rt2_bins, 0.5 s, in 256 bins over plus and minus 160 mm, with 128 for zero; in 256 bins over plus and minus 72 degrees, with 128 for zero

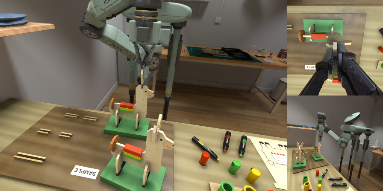R 633 54 1075, 0 0 -100, -6 100 0, 5. Base. Camera 1071 147 1251, -84 -17 -51, -22 97 5

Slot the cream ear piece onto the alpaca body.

0 128 128 108 127 128 128 255 128 128 128
